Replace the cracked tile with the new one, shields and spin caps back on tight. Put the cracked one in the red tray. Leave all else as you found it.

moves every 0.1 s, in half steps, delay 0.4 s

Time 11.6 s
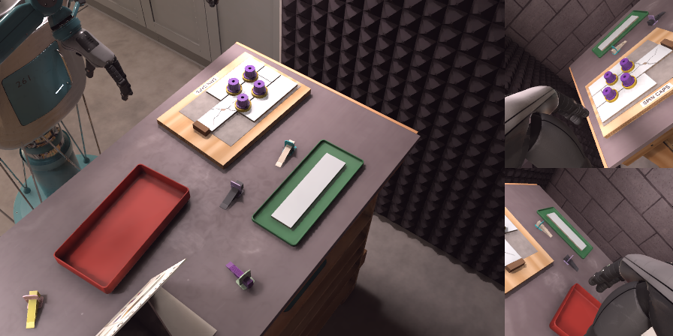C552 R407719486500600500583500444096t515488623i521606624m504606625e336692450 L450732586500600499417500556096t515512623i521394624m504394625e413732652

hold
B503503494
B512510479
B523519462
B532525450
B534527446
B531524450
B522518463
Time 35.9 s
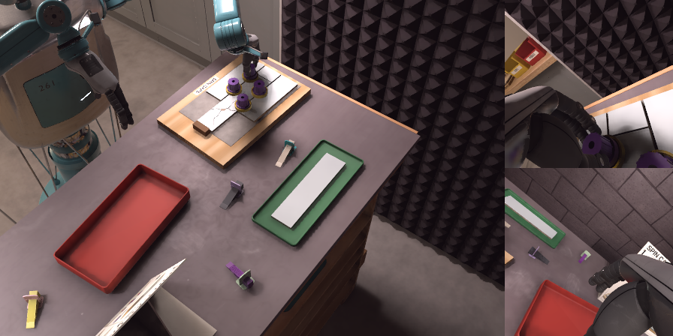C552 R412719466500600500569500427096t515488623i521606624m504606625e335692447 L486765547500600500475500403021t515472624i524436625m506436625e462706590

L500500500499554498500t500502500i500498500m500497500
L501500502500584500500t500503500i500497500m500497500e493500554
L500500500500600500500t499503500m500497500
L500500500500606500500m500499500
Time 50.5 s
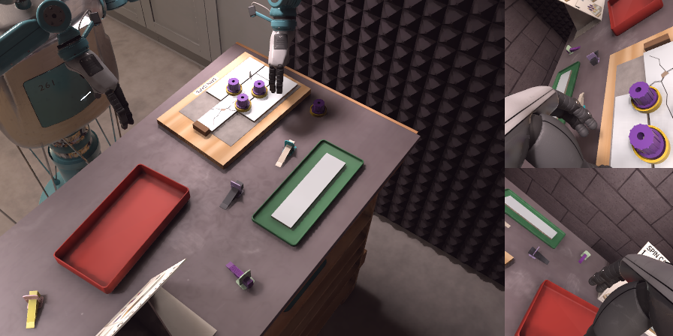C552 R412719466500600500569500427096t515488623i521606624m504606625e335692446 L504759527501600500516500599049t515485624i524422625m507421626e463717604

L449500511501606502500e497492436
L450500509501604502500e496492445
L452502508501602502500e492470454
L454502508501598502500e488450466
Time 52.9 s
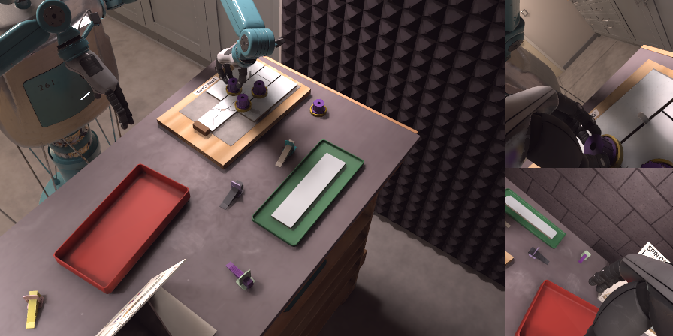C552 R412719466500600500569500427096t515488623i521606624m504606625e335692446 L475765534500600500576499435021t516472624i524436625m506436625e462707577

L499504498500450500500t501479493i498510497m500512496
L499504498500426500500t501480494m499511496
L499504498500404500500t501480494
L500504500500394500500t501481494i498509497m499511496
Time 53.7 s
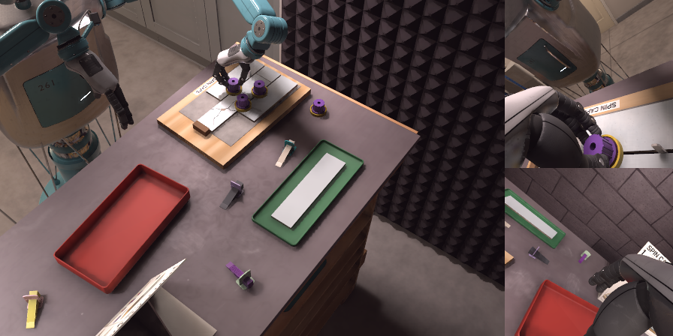C552 R412719466500600500569500427096t515488623i521606624m504606625e335692446 L475765534500600500600500505021t515472624i524437625m506436625e463710590

L502504499498392499500
L502504501498394501500e467520583
L504504501498396501500
L502504499500402500500
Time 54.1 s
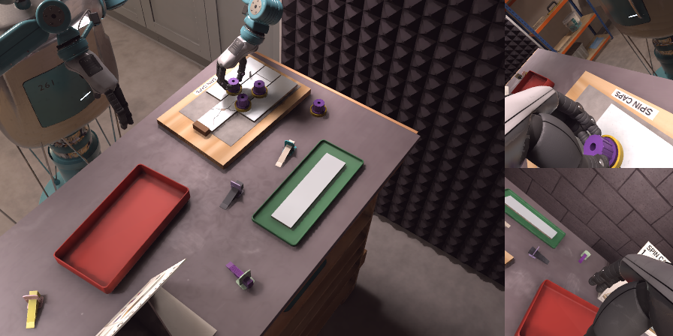C552 R412719466500600500569500427096t515488623i521606624m504606625e335692446 L475765534500600501574499567021t515472624i524437625m506436625e462713606

L502504499500406500500
L502504501498406501500
L502504501498406499500e501508502
L502504501499404498500t502480494m500511496
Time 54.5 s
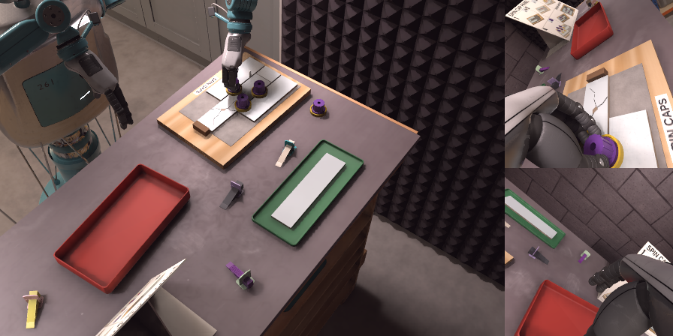C552 R412719466500600500569500427096t515488623i521606624m504606625e335691446 L475765534500600501507499600021t515472624i524436625m506435625e456717623

L502504501500398500500
L502504501500394500500
L502504501500392500500
L502504501502392499500e527450398
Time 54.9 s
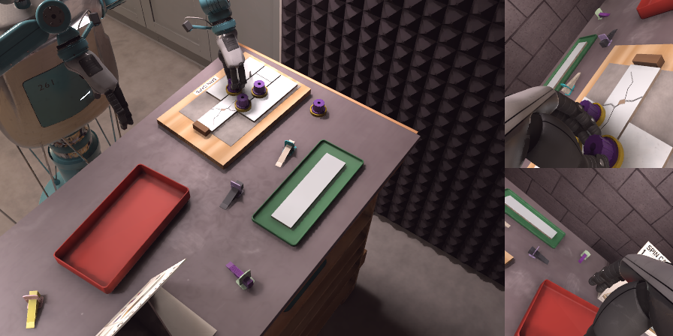C552 R412719466500600500569500427096t515488623i521606624m504606625e335692446 L475765534500600500443500582021t515472624i524437625m506435625e454719627

L502504501502392499500
L501504502502394499500e511458392
L501504502502394499500
L501504502502392499500e501482408
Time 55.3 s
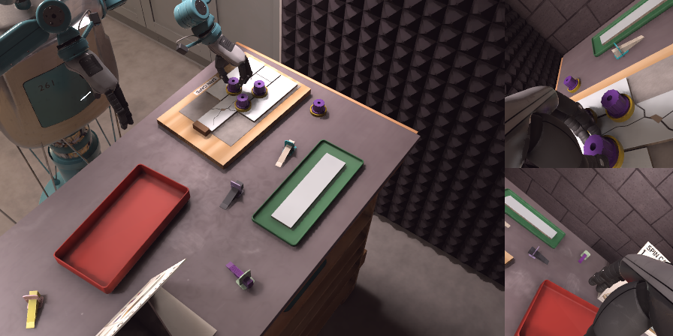C552 R412719466500600500569500427096t515488623i521606624m504606625e335692446 L475765534499600499402499519021t515472624i524437625m507436625e459713615

L500504500502392499500e494478418
L498502501502410499500
L498502501502450499500
hold
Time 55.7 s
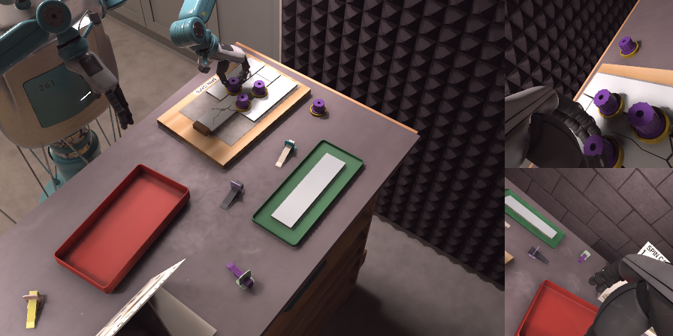C552 R412719466500600500569500427096t515488623i521606624m504606625e335692446 L475765534499600499417499445021t515472624i524437625m507436625e462704593

L498504501500496500500
hold
L500504500500500500500
hold
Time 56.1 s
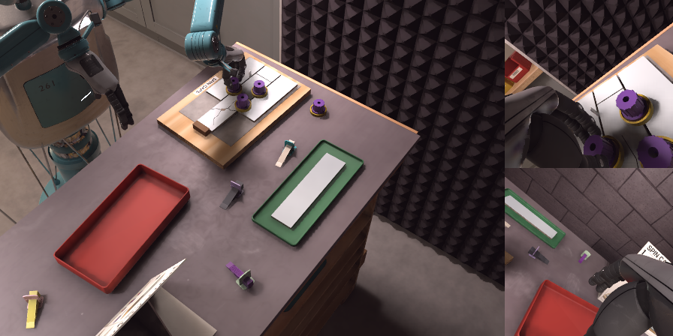C552 R412719466500600500569500427096t515488623i521606624m504606625e335692446 L475765534500600500455500411021t515472624i524437625m507436625e461702581

hold
L498504501500504500500t502488497i499505499m499507498
L498504501500510500500t500498500i500501500m500501500
L498504501500520500500t500501500i500499500m500499500
L500504500501536502500t499501500i500499500m500498500
L500504500501566502500t499502500i500498500m500498500e500494540
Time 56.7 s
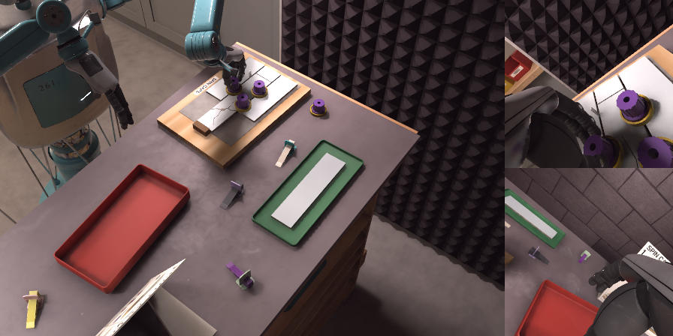C552 R412719466500600500569500427096t515488623i521606624m504606625e335692446 L475765534500600500455500411021t515472624i524437625m507436625e461702581

L500502500500592500500t499502500i500498500m500497500
L499498502500604500500t500503500i500497500m500497500
L501500502500606500500t500502500m500497500e494516598
L500500500498606501500t500501500i500498500
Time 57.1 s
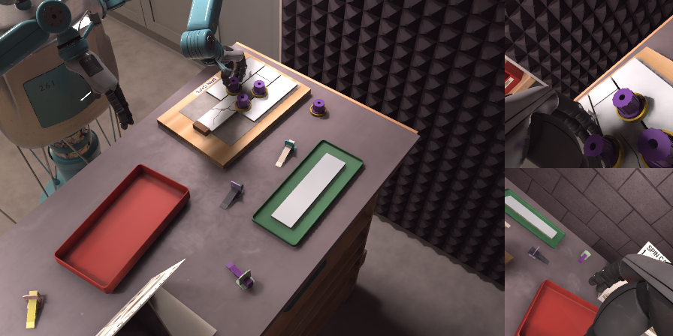C552 R412719466500600500569500427096t515488623i521606624m504606625e335692446 L475765534500600500442500419025t515474624i524435625m507434626e461702583

L499500498498608501500i500498500e486558611
L500500500500608500500
L501500502500606500500
L501500502500602500500
